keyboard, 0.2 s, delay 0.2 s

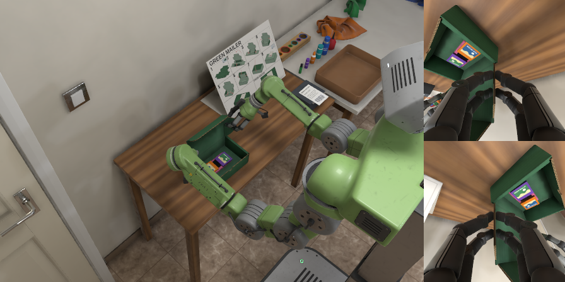R 83 1263 1071, -58 81 -5, -1 -6 -100, 0, tips 18 -5 146, 18 8 146, -18 8 146, -18 -5 146. L -89 1262 899, 3 82 57, -100 5 -2, 0, tips 18 6 146, 18 -7 146, -18 -7 146, -18 6 146. Base. Camera 2182, 0 79 61, 100 0 0

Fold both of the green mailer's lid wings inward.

R> a2 s6 i1 e8 l1 L> d5 w1 k1 q9
